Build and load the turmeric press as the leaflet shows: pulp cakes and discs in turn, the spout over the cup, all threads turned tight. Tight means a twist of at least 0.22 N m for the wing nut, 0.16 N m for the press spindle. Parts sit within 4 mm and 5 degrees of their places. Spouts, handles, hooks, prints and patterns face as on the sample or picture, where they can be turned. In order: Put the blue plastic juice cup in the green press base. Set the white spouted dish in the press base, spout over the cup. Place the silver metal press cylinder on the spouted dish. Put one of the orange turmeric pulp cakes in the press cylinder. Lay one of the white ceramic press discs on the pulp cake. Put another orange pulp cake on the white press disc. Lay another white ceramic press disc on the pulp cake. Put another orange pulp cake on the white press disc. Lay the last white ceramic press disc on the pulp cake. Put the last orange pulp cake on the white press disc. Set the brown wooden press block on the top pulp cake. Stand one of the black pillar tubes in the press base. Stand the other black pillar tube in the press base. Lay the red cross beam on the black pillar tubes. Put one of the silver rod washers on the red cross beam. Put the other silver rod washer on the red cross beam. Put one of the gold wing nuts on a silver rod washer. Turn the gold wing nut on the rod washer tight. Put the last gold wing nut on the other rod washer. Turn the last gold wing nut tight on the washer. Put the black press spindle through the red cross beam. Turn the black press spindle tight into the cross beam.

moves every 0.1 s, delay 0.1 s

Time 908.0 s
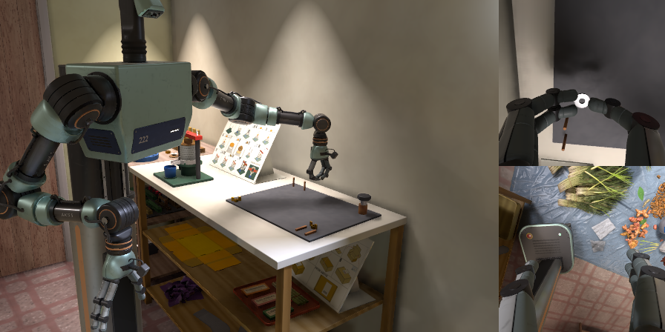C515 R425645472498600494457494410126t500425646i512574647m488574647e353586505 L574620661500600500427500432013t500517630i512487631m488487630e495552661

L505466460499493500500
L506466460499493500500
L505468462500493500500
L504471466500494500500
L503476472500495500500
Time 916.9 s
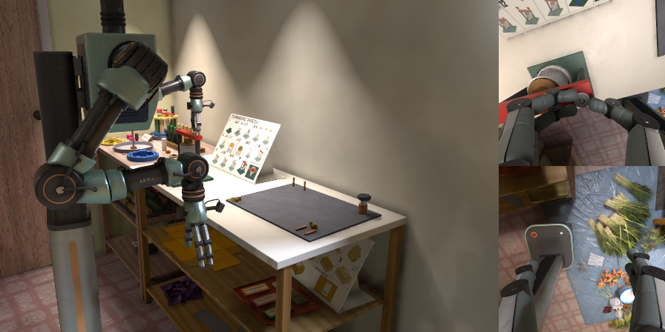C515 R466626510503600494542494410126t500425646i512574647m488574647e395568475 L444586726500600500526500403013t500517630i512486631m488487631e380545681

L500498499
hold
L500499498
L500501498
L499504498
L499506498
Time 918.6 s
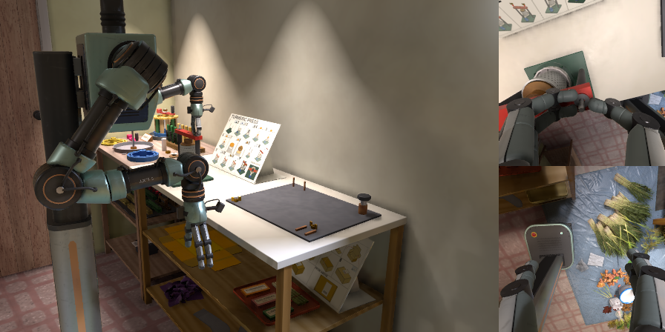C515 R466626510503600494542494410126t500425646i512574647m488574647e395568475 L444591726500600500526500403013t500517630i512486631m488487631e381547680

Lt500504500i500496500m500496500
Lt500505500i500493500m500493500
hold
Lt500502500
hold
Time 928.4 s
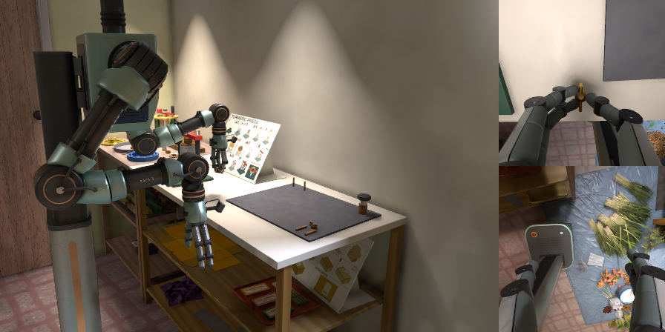C515 R466627510503600495542494410126t500425646i512574647m488574647e395568475 L469612677500600500558500419009t500514645i512487647m488489646e399577647

L475470530500481500500t500494498i500506498
L475470532500481500500
L476470532500481500500
L476470532500481500500
L476470531500481500500
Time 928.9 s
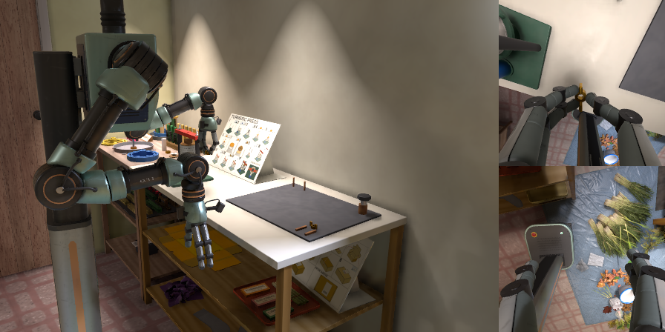C515 R466627510503600495542494410126t500425646i512574647m488574647e395568475 L457597695500600500583500444009t500514645i512487647m488489646e386563668

L477470531500481500500
L477470532500480500500
L478470532500481500500
L478471532500481500500
L478472533500481500500
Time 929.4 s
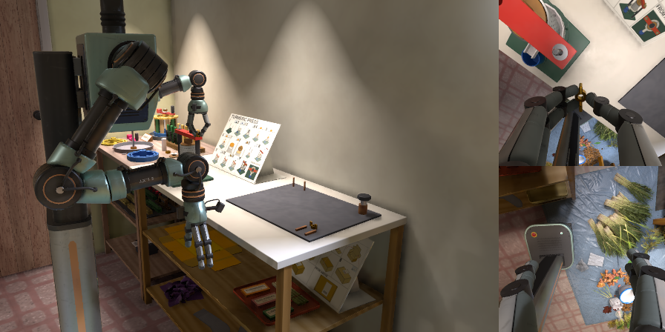C515 R466626510503600494542494410126t500425646i512574647m488574647e395568475 L445582712500600499597500476009t500514645i512487647m488489646e374543682

L477479535501481500500
L477489538501481500500
L476496540500481501500
L476499542500481501500
L478500542501482500500
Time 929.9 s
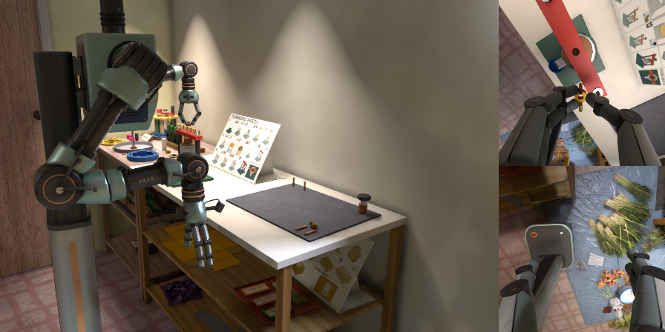C515 R466626510503600495542494410126t500425646i512574647m488574647e395568475 L432576734500600499599500512009t500514645i512487647m488489646e372533685

L478499543501481500500
L478498543501481500500
L479499543501481501500
L481501539501482501500
L485503533501484501500
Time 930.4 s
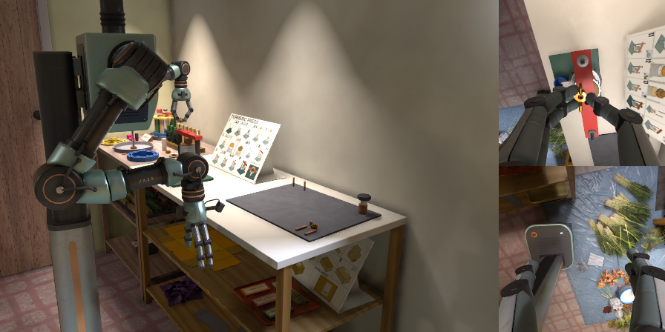C515 R466626510503600495542494410126t500425646i512574647m488574647e395568475 L421576757501600499589500545009t500514645i512487647m488489646e387531687

L489504524501488501500
L494505512501492501500
L497504504
L499501501501498501500
L500499500501499500500
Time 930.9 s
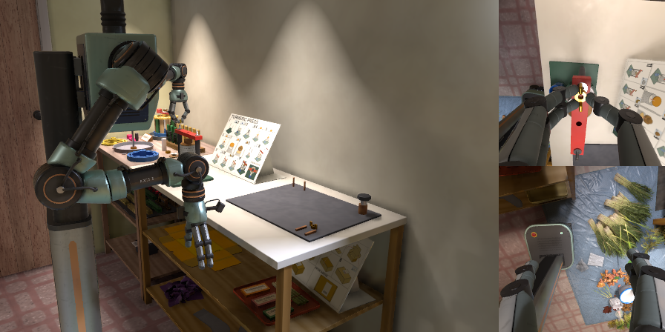C515 R466627510503600494542494410126t500425646i512574647m488574647e395568475 L418579765500600499582501557009t500514645i512487647m488489646e396525689

hold
hold
hold
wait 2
L499498497
hold
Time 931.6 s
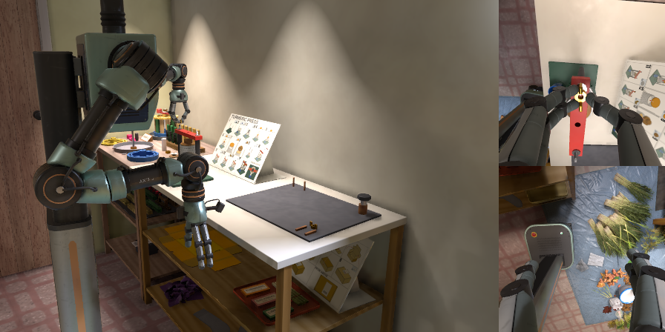C515 R466626510503600494542494410126t500425646i512574647m488574647e395568475 L418579765500600500582500558009t500514645i512487647m488489646e396526689

L500498497
hold
hold
L500500498
L500502498
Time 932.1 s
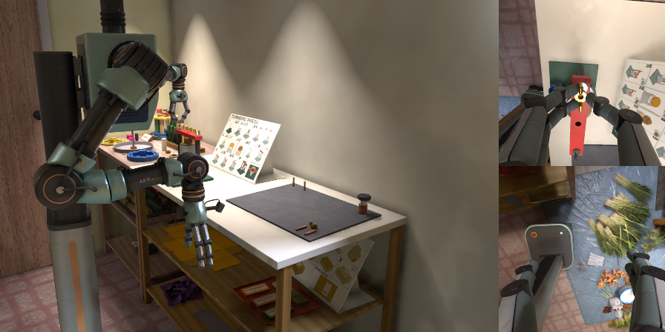C515 R466627510503600494542494410126t500425646i512574647m488574647e395568475 L418579765500600500582500558009t500514645i512487647m488489646e395527689

L500503498
L500502499
hold
hold
L499499498
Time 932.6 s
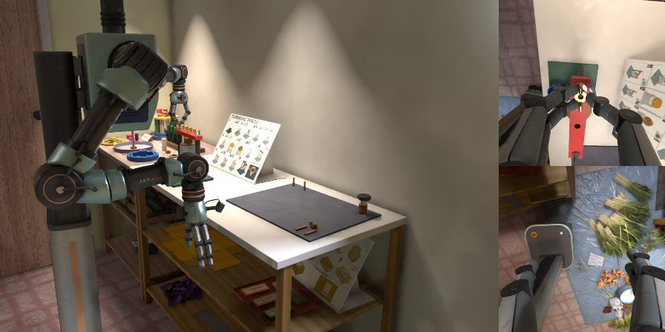C515 R466627510503600494542494410126t500425646i512574647m488574647e395568475 L419581765500600500582500558009t500514645i512487647m488489646e396527689

L498499498
hold
hold
L500499497
hold
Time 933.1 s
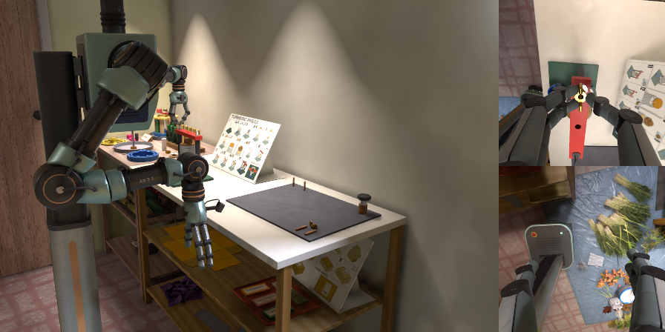C515 R466626510503600494542494410126t500425646i512574647m488574647e395568475 L418581764500600500582500558009t500514645i512487647m488489646e395527688

hold
L501498499
hold
L500499499
L499499499
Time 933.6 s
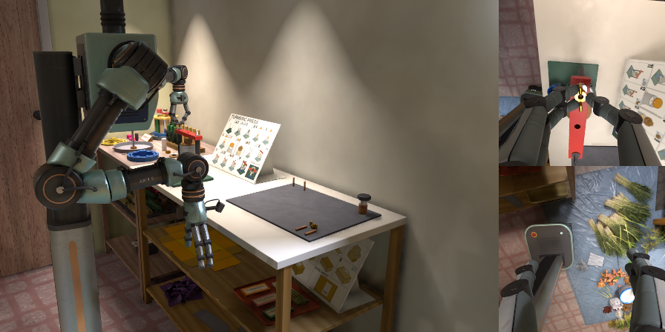C515 R466626510503600494542494410126t500425646i512574647m488574647e395568475 L419581765500600500582500558009t500514645i512487647m488489646e396527688

L498499499
hold
L499500498
hold
hold
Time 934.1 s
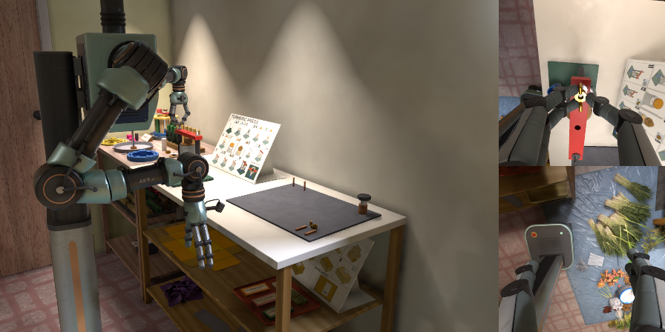C515 R466626510503600494542494410126t500425646i512574647m488574647e395568475 L418582765500600500582500558009t500514645i512487647m488489646e396527688

Li500507497m500502499
hold
hold
L499501498
L499504498
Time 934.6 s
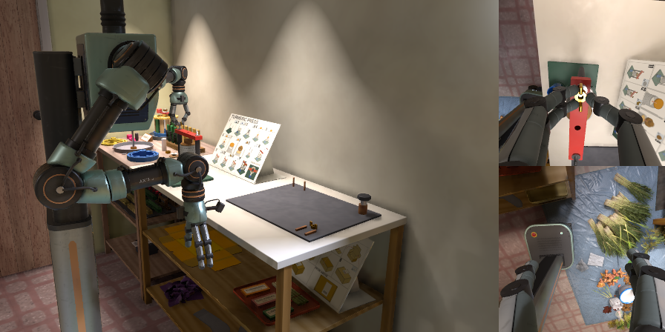C515 R466626510503600494542494410126t500425646i512574647m488574647e395568475 L418582765500600500582500558009t500514645i512488646m488489646e396527688

L500505498
L500504498
L500502498
hold
hold
Lt500497499i500503499m500501500
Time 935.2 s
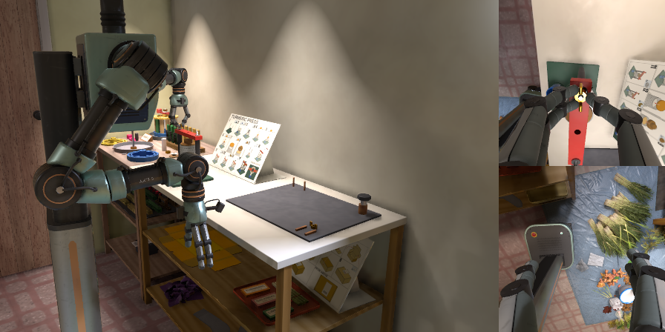C515 R466627510503600494542494410126t500425646i512574647m488574647e395568475 L418585764500600500582500558011t500515645i512486647m488488647e396528688

Lt500499500i500501500m500500501
Lt500502500i500499500m500498500
Lt500503500i500497500m500497500
Lt500504500i500496500m500496500
L499499499t500508500i500492500m500491500
Lt500515500i500484500m500483500
hold
Li500491500
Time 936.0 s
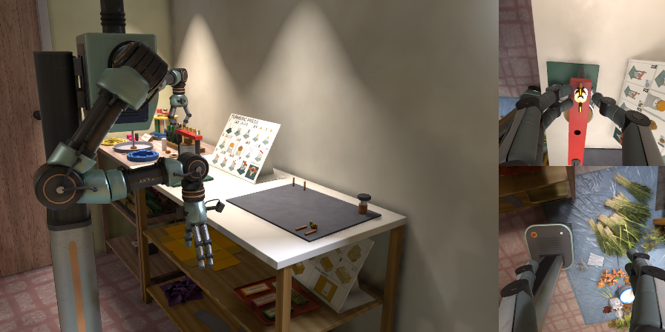C515 R466626510503600494542494410126t500425646i512574647m488574647e395568475 L418585765500600500582500558039t500529646i512473647m488474647e396528688

hold
hold
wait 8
L500498498
L498497497
L494495496
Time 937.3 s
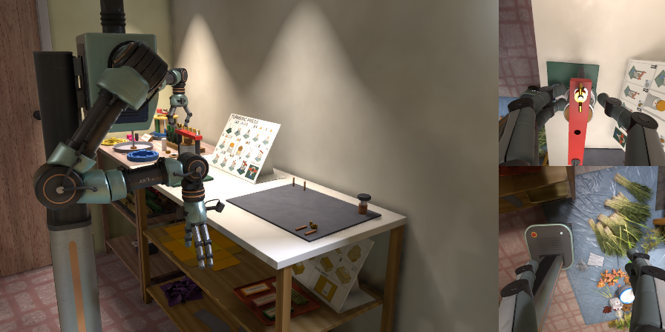C515 R466627510503600494542494410126t500425646i512574647m488574647e395568475 L418585764500600500582500558046t500532645i512469647m488469647e395528688

L493494492501500500500
L495496483
L494499476
L488499477
L482498484
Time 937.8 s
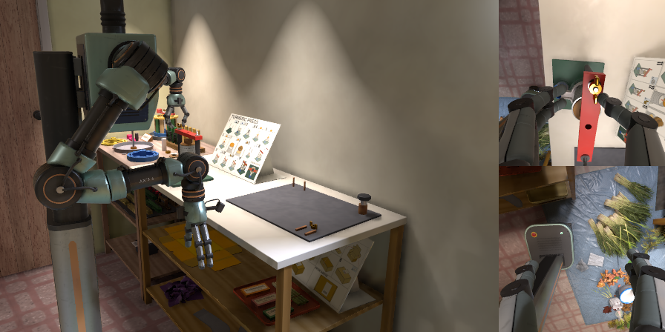C515 R466626510503600494542494410126t500425646i512574647m488574647e395568475 L414584757500600501582500557048t500534646i512469647m488469647e377532686

L478498494
L478498506t500496500
L483498518
L492500524t500497500
L507502521
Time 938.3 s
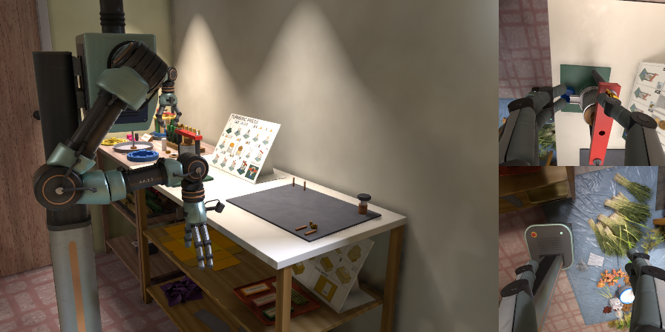C515 R466626509503600495542494410126t500425646i512574647m488574647e395568475 L406583761500600500582499557044t500530645i512469647m488469647e377530687

L517501514t500501500
L523499503
L524498494t500503500
L517498484t500504500
L508499477t500505500
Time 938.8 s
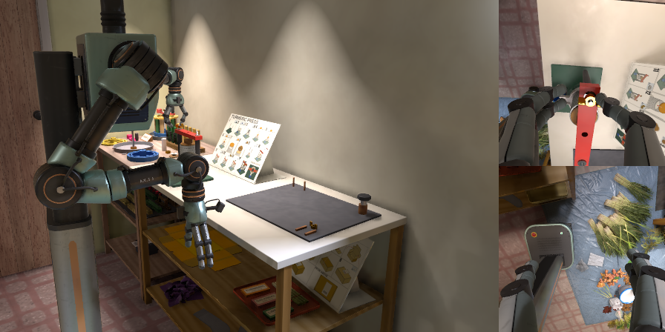C515 R466627510503600494542494410126t500425646i512574647m488574647e395568475 L416584763500600501582500558044t500530645i512469647m488469647e388531688

L495500476
L486499479
L479498489t500499500
L477498500t500497500
L480498513t500495500
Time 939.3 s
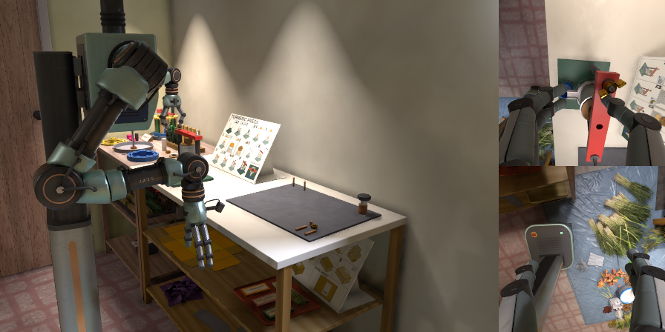C515 R466627510503600495542494410126t500425646i512574647m488574647e395568475 L410584755500600500582500557050t500536646i512469647m488469647e370529686

L486499523t500495500
L498500524t500496500
L510501519
L519500510t500501500
L525499500t500503500
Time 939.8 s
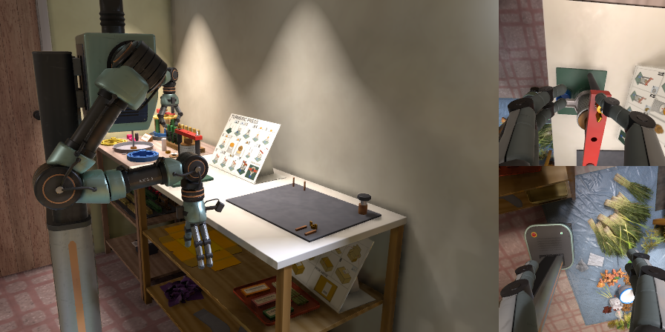C515 R466626510503600494543494410126t500425646i512574647m488574647e395568475 L410584765501600500582500558042t500528645i512469647m488469647e387529688

L521498490t500504501
L514498481t500505501
L503499477t500504501
L491499477t500502500
L482499484
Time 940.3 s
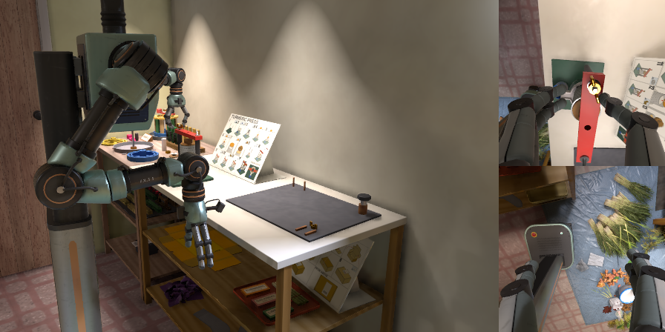C515 R466627510503600494542494410126t500425646i512574647m488574647e395568475 L415584757500600501582500558049t500535646i512469647m488469647e377533686

L477499492
L478498505t500496499
L482498517t500495499
L491498524t500496499
L503501522
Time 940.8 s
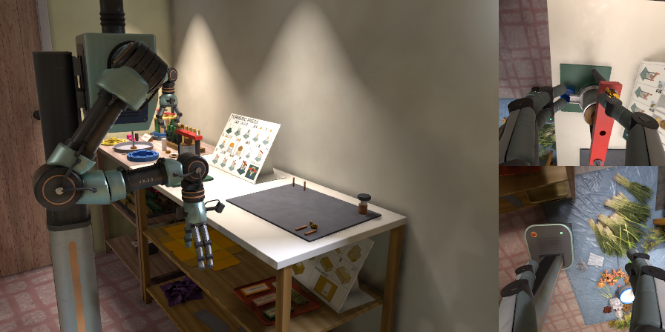C515 R466627509503600495542494410126t500425646i512574647m488574647e395568475 L406584760500600500582500557044t500530645i512469647m488469647e376530687

L513501516
L521500506t500502501
L524499497t500504501
L520498487
L511498480t500505501
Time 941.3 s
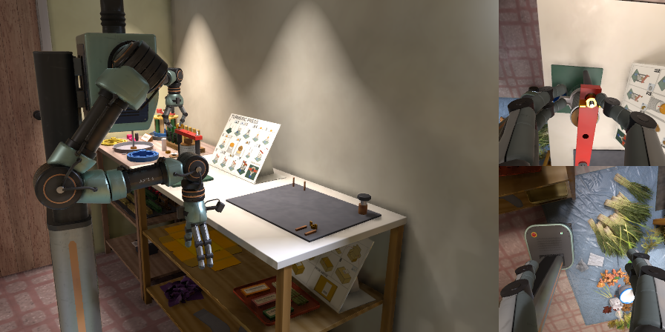C515 R466627510503600494543494410126t500425646i512574647m488574647e395568475 L415584763500600500582500558044t500531645i512469647m488469647e388531688

L499499476
L488499478
L480499485
L477498497t500497500
L479498510t500495500
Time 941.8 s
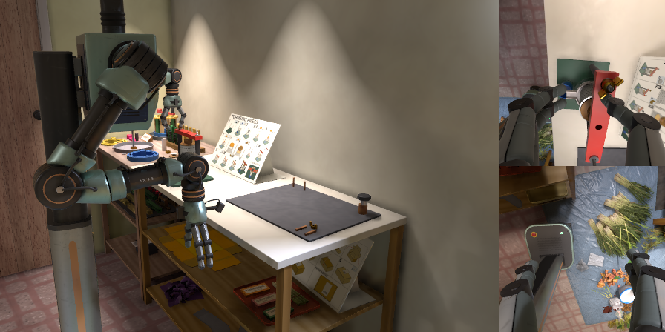C515 R466626510503600494542494410126t500425646i512574647m488574647e395568475 L411585755500600501582500557051t500537646i512469647m488469647e372530686

L485499519t500494500
L494500523
L505501521t500499500
L516501513
L523499504t500503500
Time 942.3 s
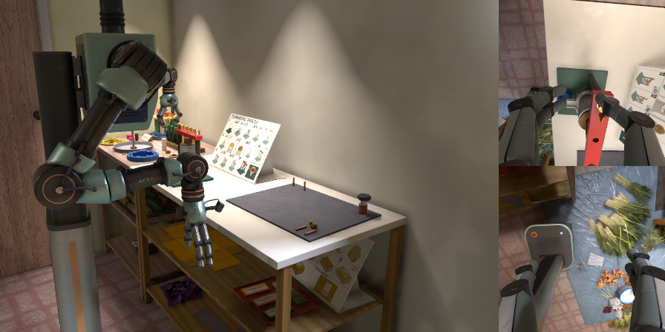C515 R466626510503600494543494410126t500425646i512574647m488574647e395568475 L409585765501600500582500558042t500528646i512469647m488469647e386529688

L523498493t500504500
L518499485t500505500
L506499479
L497499479t500503500
L499498490499504500500
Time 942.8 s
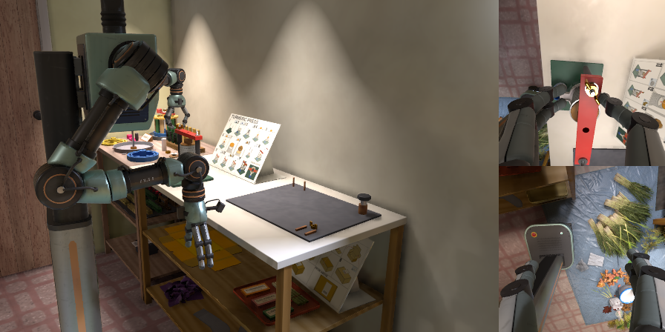C515 R466627510503600494542494410126t500425646i512574647m488574647e395568475 L415585758500600501582500558049t500535646i512469647m488469647e380533686

L505498505499507499500t500498500
L507498511500509499500
L505499511500509500500t500497500
L503502511500509501500
L502503509501508500500
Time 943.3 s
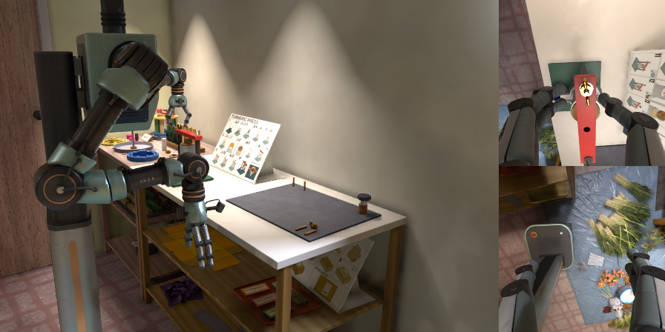C515 R466627510503600494542494410126t500425646i512574647m488574647e395568475 L418585763500600499589500545046t500533646i512469647m488469647e392530688

L501502504501505500500
hold
hold
hold
Lt500495500i500505500m500504500
Lm500505500
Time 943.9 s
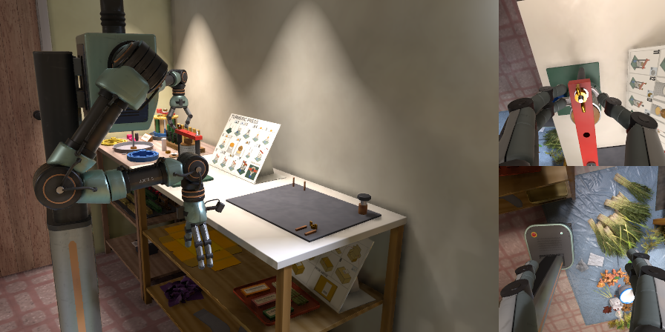C515 R466626510503600494542494410126t500425646i512574647m488574647e395568475 L418586764500600500591500541046t500532646i512469647m488469647e395529688

Lt500495500i500505500m500505500
Lt500494500i500505500m500505500
Lt500494500i500505500m500505500
Lt500494500i500505500m500505500
Lt500494500i500505500m500505500
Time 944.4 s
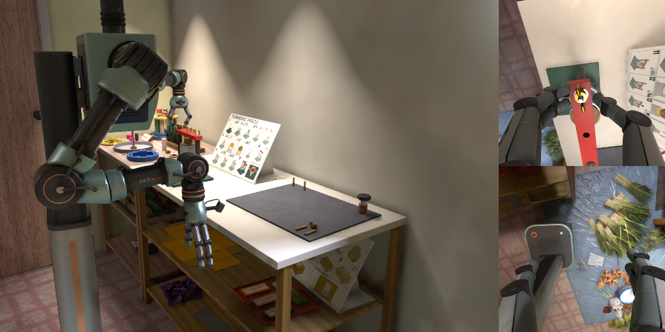C515 R466626510503600494542494410126t500425646i512574647m488574647e395568475 L418586764500600500591500541031t500524646i512477647m488476647e395529688

Lt500495500i500505500m500505500
Lt500495500i500505500m500505500
Lt500495500i500505500m500505500
Lt500495500i500505500m500505500
Lt500495500i500506500m500505500
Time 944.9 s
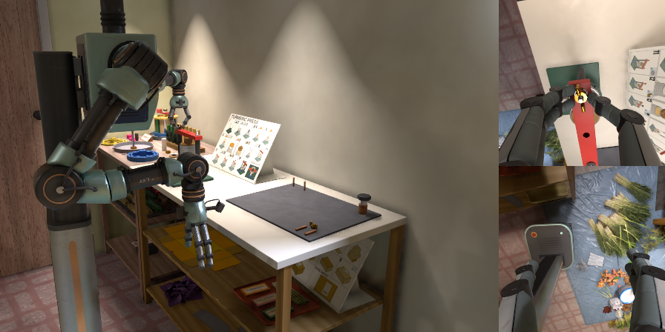C515 R466626510503600494542494410126t500425646i512574647m488574647e395568475 L418586764500600500591500541016t500516646i512484647m488483647e395529688

Lt500499500i500503500m500505500
Lt500500499i500501499m500505500
Lm500505500
Lt500497499i500503499m500501500
Lt500488496i500509497m500506497
Lt500480491i500516494m500513493
L500498499500504500500t500475487i500520491m500518491
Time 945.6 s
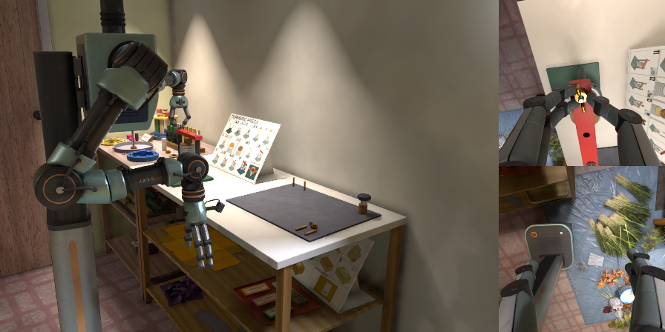C515 R466627510503600494542494410126t500425646i512574647m488574647e395568475 L418586764500600500591500541008t500513646i512486647m488490647e395529688

L499498499500522500500i500520491
L499498499500541500500
L498497499501550500500i500521491
L498497500501552500500m500514493
L499497501501553500500
